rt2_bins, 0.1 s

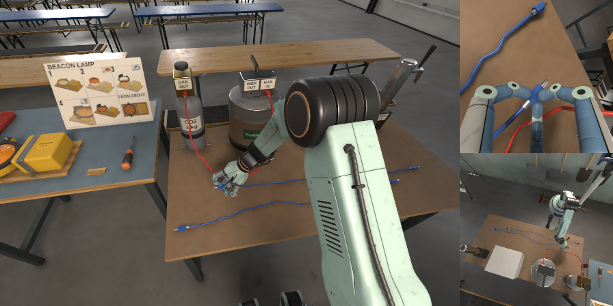R 477 157 81, 5 56 -83, 92 30 26, 14, tips 0 -18 132, 10 6 130, -13 9 133. Base. Head -10 48. Camera 51 196 755, 66 -12 -74, -17 -98 0

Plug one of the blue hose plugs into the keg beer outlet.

0 133 120 135 122 130 115 254 128 129 127 128 128 128 128 127 127 128 128 128 128 128
